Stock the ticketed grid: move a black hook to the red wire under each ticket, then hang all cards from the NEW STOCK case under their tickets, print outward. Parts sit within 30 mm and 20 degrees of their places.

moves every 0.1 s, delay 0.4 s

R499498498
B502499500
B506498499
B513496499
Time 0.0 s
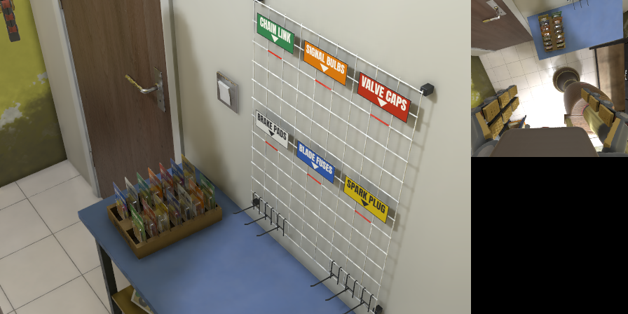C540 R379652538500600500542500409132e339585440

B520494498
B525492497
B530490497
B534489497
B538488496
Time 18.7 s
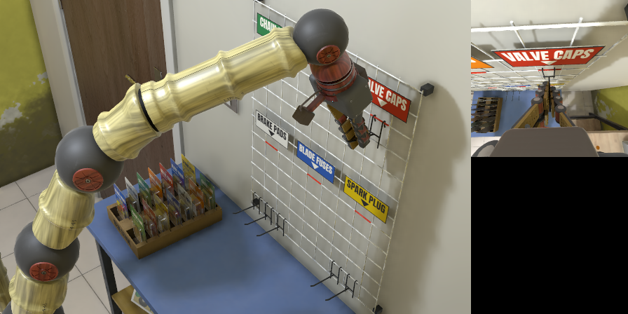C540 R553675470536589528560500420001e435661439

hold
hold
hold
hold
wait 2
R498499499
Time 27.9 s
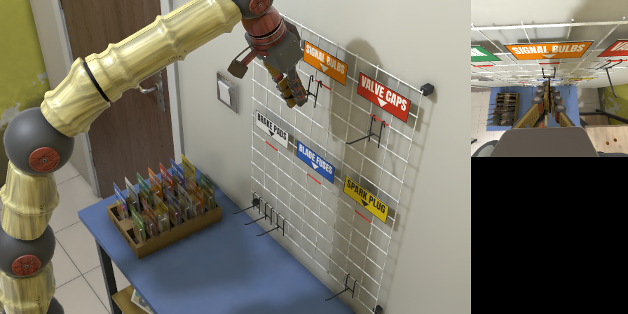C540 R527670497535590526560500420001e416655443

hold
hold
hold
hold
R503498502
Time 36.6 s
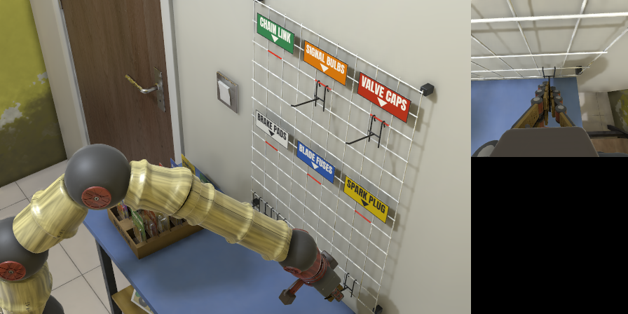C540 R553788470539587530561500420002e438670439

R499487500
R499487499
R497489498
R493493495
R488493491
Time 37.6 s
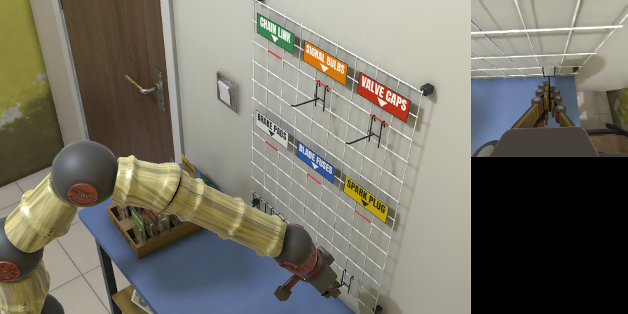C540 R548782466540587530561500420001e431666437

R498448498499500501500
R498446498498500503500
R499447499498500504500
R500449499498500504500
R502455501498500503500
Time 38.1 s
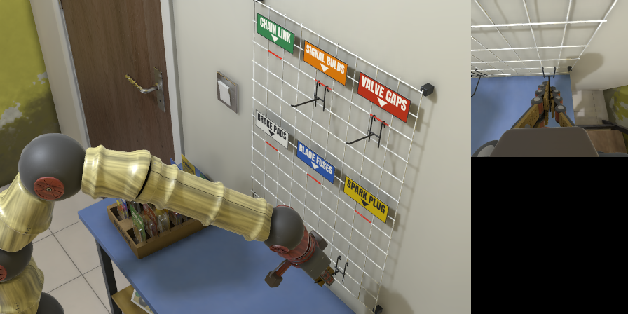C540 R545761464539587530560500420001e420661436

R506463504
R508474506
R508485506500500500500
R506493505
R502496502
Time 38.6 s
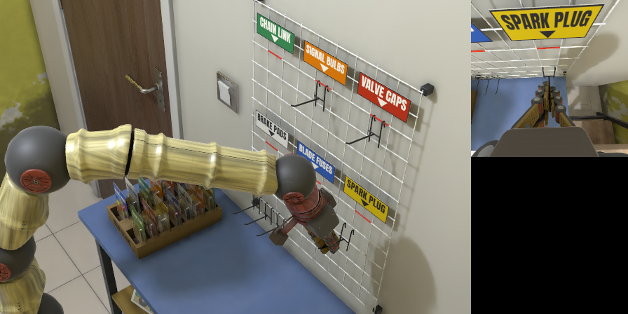C540 R545738464534590527560500420001e418658436

hold
hold
hold
R504499503
R508499506499500500500
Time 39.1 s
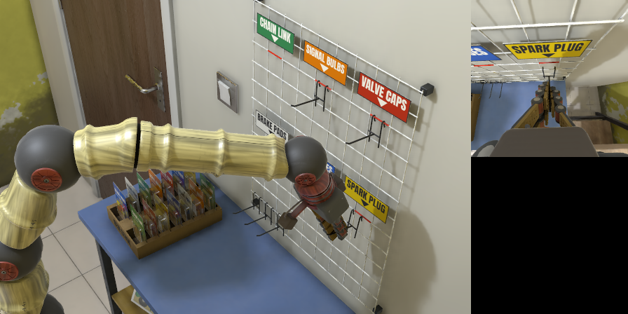C540 R549732466534590526560500420001e420658437

R510499508
R508499507
R504501504
R500503500501499499500
R499506499
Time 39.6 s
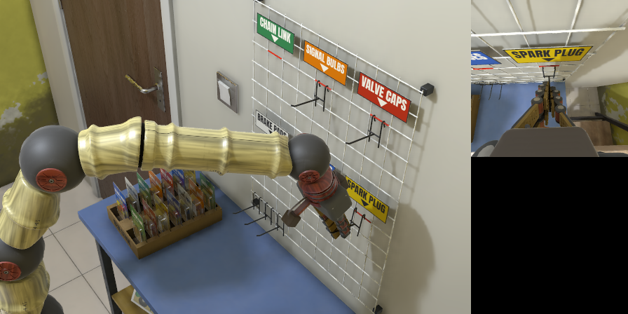C540 R552732468534591525560500420001e424659438

R499508499501500499500
R500507500
R499505500
R499502499500500499500
hold
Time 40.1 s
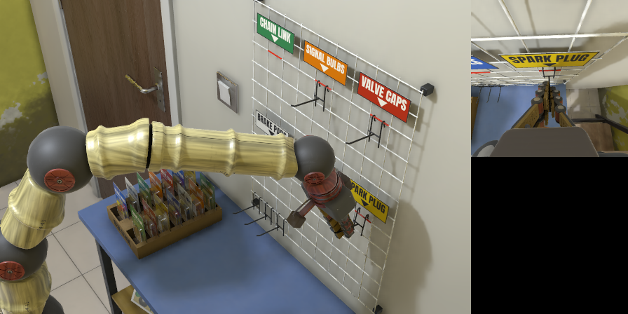C540 R553735469534590527561500421001e425660438

hold
hold
R499498500500500500525
hold
hold
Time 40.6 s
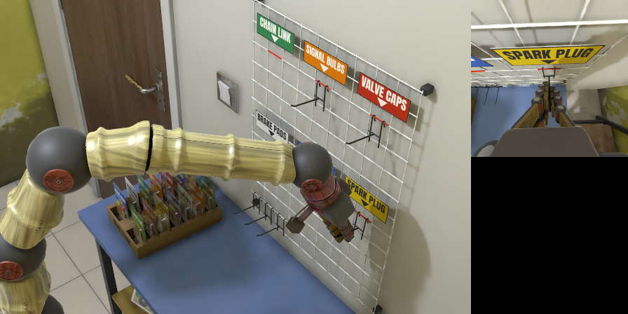C540 R553738469535590527561500421001e425660438

hold
hold
hold
hold
hold
R498499499
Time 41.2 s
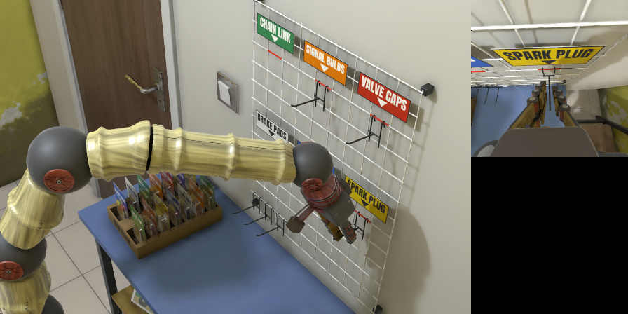C540 R553738469535590527561500421022e425660438

R494499496
R489499493
R481499486
R473501481
R468501480
R467502484
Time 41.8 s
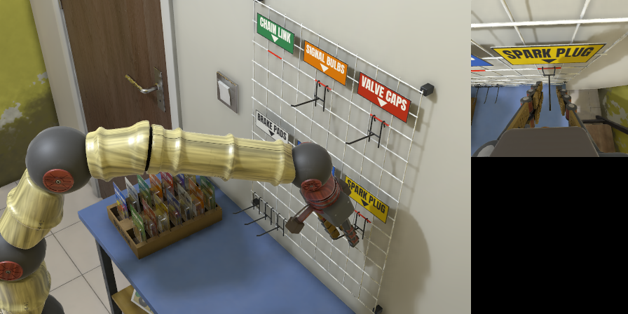C540 R552738468536590527561500421031e423659437

R469506497
R471509512
R472511527500500500500
R471513536
R470514539501500500500
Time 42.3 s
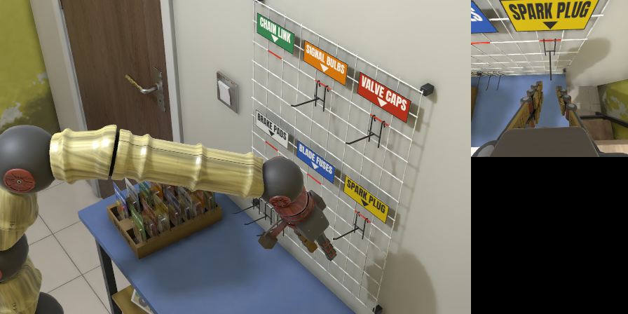C540 R537739460536589527561500420031e407657435

R471513540
R471513540501500499500
R471514540
R471514540502499499500
R471513539
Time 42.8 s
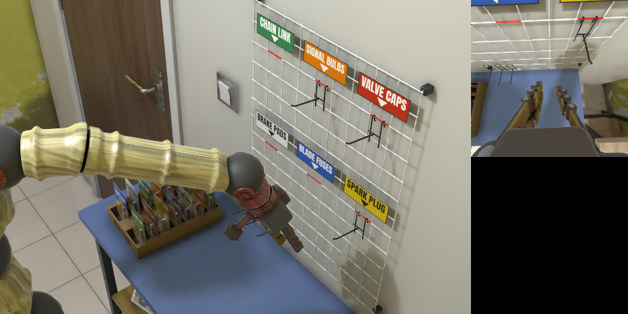C540 R521747477537589527560499420031e397656435

R471514539
R471514539502500500500
R471514540
R472514540502499499500
R475517539
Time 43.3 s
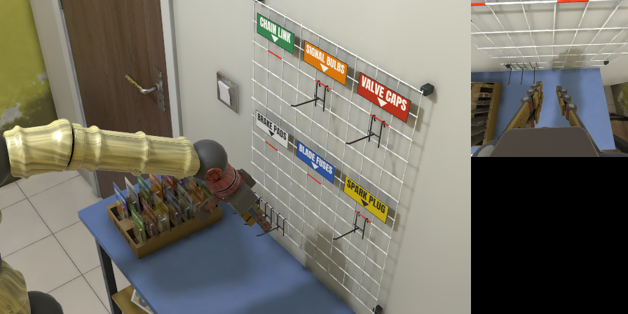C540 R506755499539588528560499420031e392657434

R480521538
R492527536501500500500
R504532532
R514534525
R519532518
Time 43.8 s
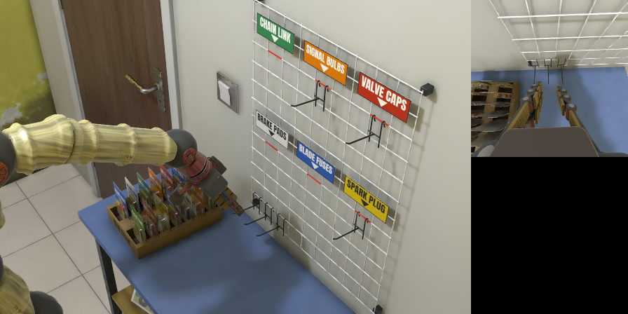C540 R492763519540587529561499420031e394658436

R519527513
R515520509
R511514505
R508509503
R505504501
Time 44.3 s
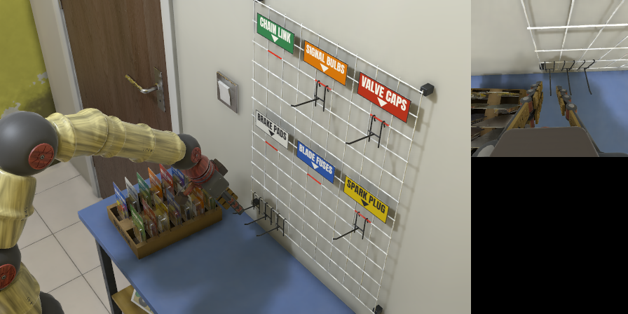C540 R496782537540587529561499420031e410663454

hold
hold
hold
hold
hold
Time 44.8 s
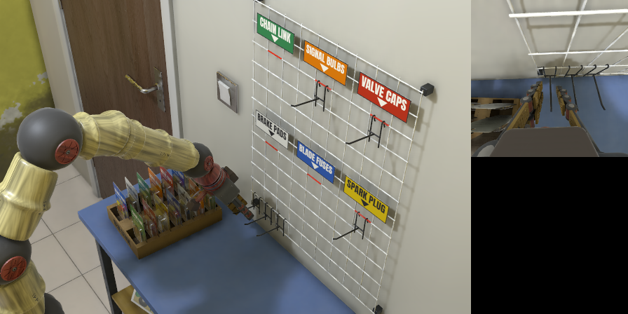C540 R501789540540587530561499420031e415665458

R500498498
hold
hold
hold
R499498499500500500469
hold
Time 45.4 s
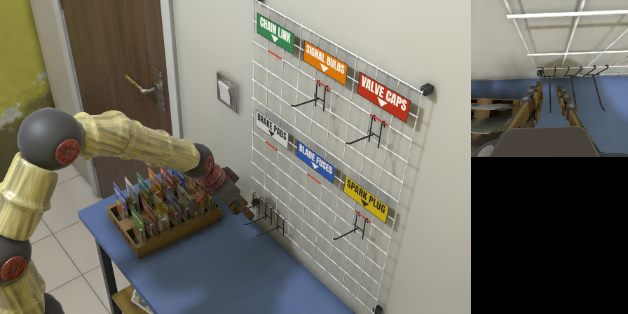C540 R501789539540587530561499420031e415665458

hold
hold
hold
hold
hold
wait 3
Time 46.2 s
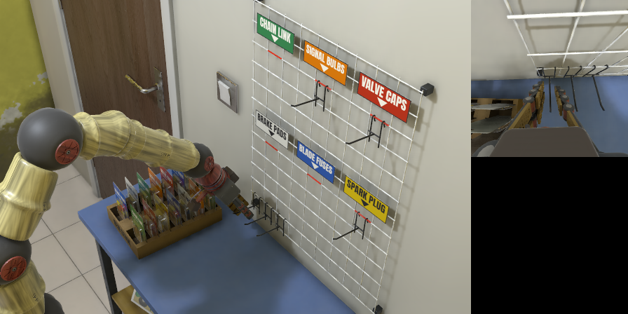C540 R501789540540587530561499420016e415665458

hold
hold
R500496498
R500491498
R499487499
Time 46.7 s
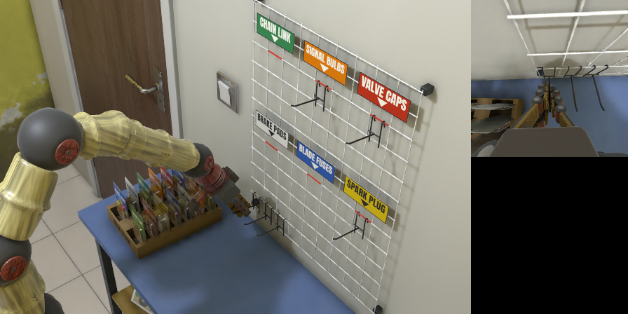C540 R501789540540587530561499420001e415665458

R499486499
R497489497
R493493494
R488493490
R483489486
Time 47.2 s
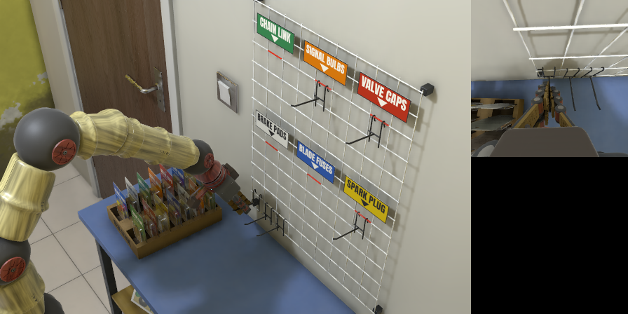C540 R501785539540587530561499420001e414664457

R483480486
R489468490
R496457494
R500449496
R501446495500500501500
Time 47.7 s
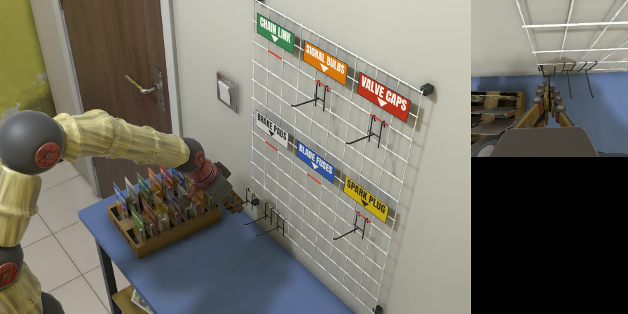C540 R494779534540586530561499420001e406661449

R502444493500500501500
R504444493499500501500
R504444493499500501500
R504444494499500501500
R504444493499500501500
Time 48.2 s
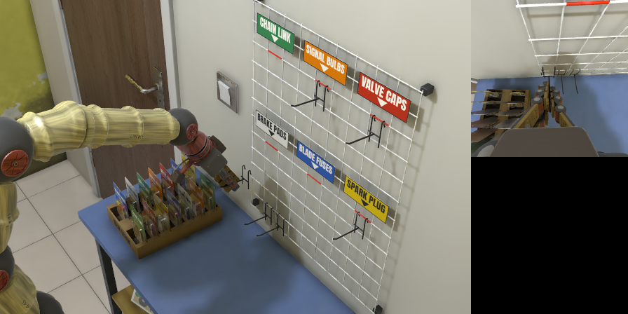C540 R494753532539587530561500421001e397657440

R505444493499500502500
R505444493
R504445493499500501500
R504445492498500501500
R504444492
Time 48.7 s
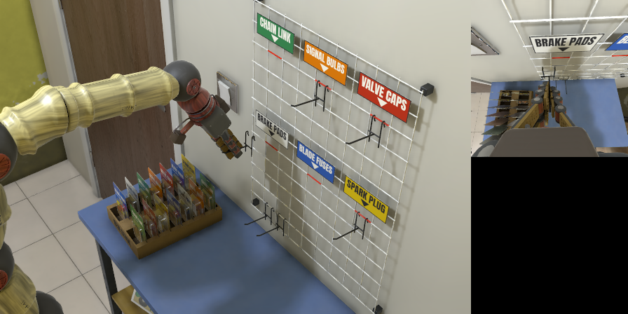C540 R496727529538588529561500421001e394655436

R504445493499500501500
R504446493
R504447493
R505453495500501501500
R508462500
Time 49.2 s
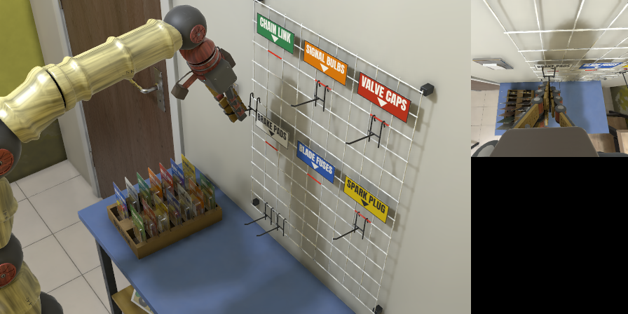C540 R498694525535590527561500421001e397653438

R510474504
R510485505
R507492503
hold
hold
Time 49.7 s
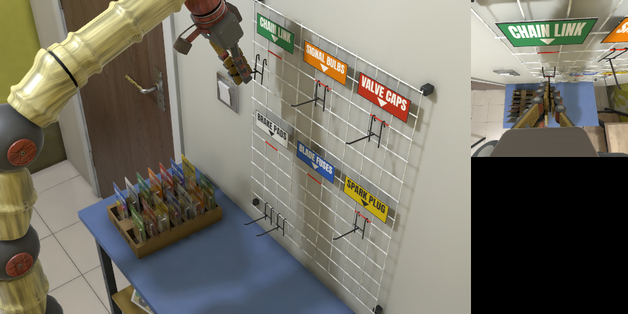C540 R502672525534591526560500420001e406653446

R499499498
hold
hold
hold
hold
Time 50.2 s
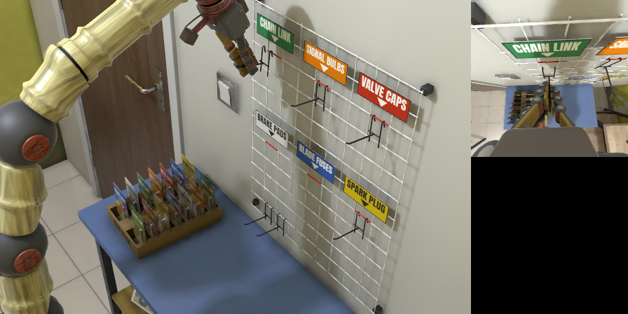C540 R504670526534590526560500420001e408654447

hold
R503498502
R507498506
R509499507499499500500
R508499506
R504501502500500499500
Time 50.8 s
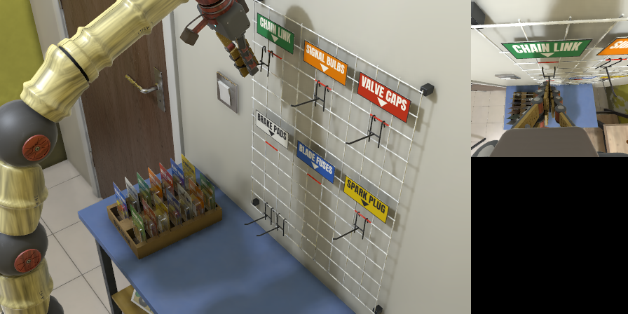C540 R504670526534590526560500420001e408654447

R500503499501500498500
R498505497
R498507498501500499500
R500508499
R500507499501500500500
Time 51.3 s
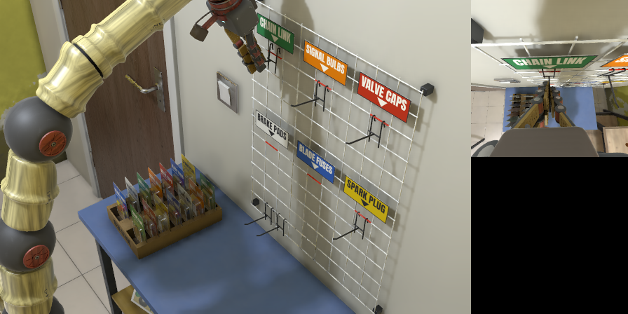C540 R508672530534590525561499421001e412655451

hold
hold
hold
hold
hold
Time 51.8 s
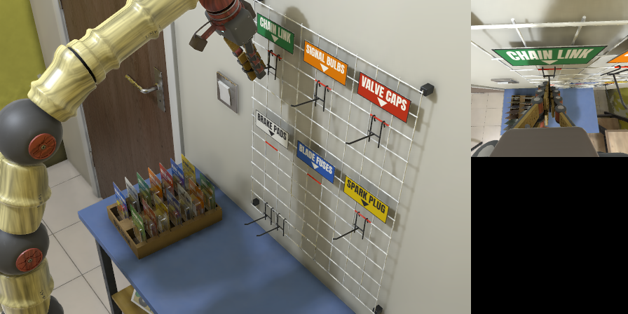C540 R508676530536589527561500421001e409654448

hold
R498498497
hold
hold
R498498498500500500525
hold
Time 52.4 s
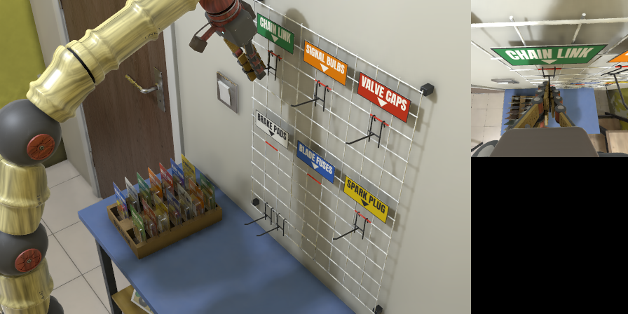C540 R508676530536589527561500421001e409654448

hold
hold
hold
R500498498
hold
hold
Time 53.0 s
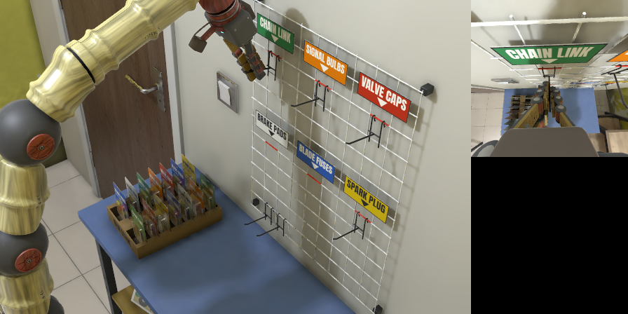C540 R508675530536590527561499421009e409654448

R498498498
R494498495
R490499491
R481499484
R473500478
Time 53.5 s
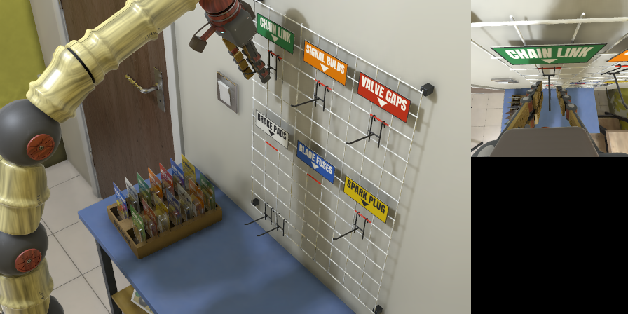C540 R508675530536590527561500421031e409654448

R470503475
R472508476
R481519481
R491529487
R500539491500500500500
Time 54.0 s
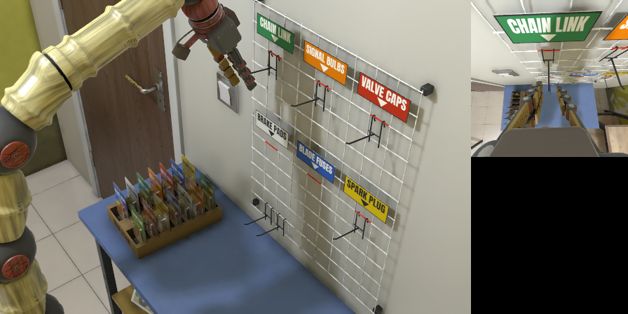C540 R499676523536589527561499421031e401653442

R504546493
R504549493
R504549493501500499500
R505549493
R505549493501500499500
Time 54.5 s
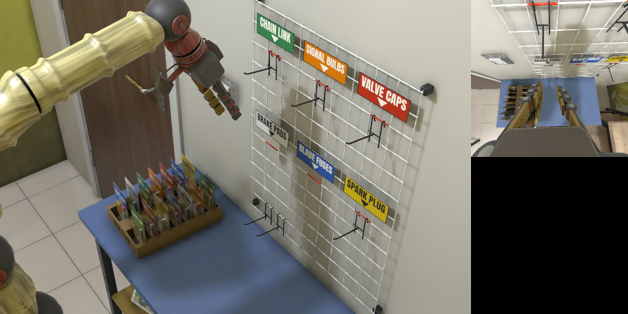C540 R493695515536589527561499421031e388653431

R505549493
R505549493501500499500
R505549494501500498500
R505550493
R505550493
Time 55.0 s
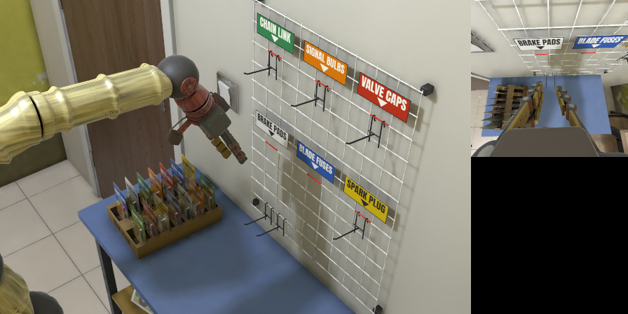C540 R496723512537588529561500421031e386655430

R506549494501500499500
R508549497
R510548500
R515547505
R519544510
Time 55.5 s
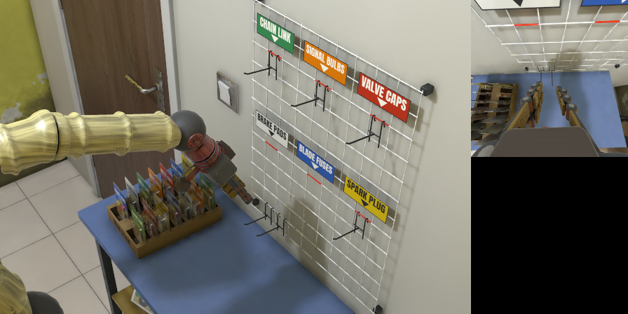C540 R499751509539587530561500421031e390657433

R521539513
R521533514
R518526513
R514520511
R510513508501500499500
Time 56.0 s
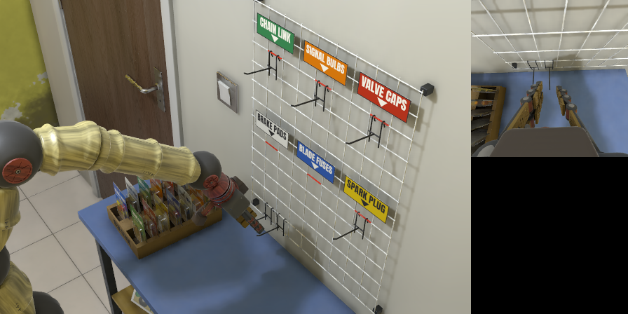C540 R508777513539587530561500421031e407660444

R506508504
R503502501
R501499500
hold
hold
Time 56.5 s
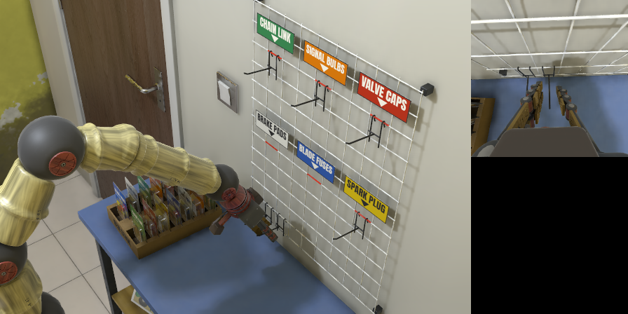C540 R515788519540587530561500421031e418665451

hold
hold
R499498498500500500469
hold
hold
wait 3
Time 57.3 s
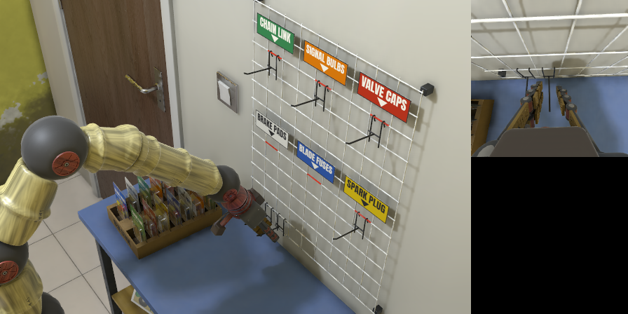C540 R516788519540587530561500421031e418665451

hold
hold
hold
hold
hold
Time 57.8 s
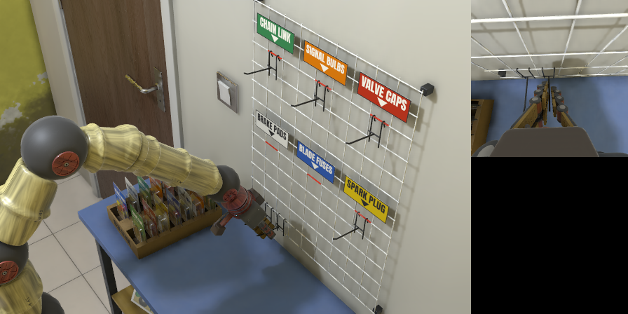C540 R516788519540587530561500421002e418665451

hold
R500496499
R500491499
R499487499
R499487499
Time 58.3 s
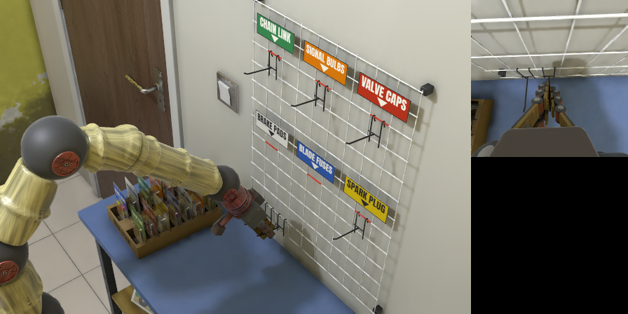C540 R516788519540587530561500421001e418665451

R498489498
R494493495
R489494490
R484492486
R484483487
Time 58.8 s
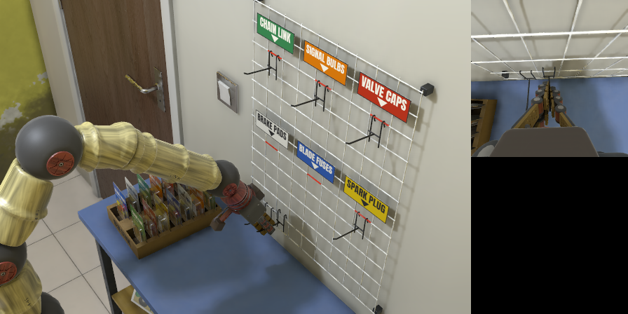C540 R516784519540587530561500421001e416664450

R488474491
R495465492
R502458490
R508454485499500501500
R512454480499500502500
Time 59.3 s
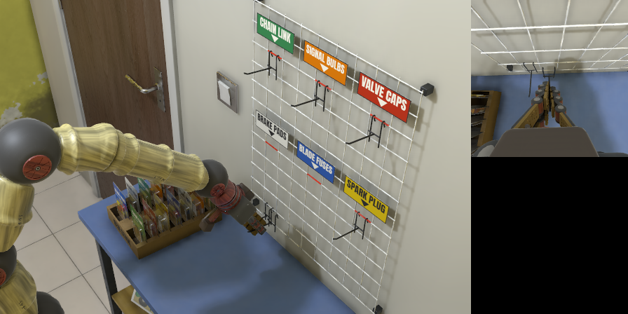C540 R509778514540586530561500421001e409661445

R516457476498500502500
R518459474498501503500
R518460474498501503500
R517462475498500502500
R517466480498500501500
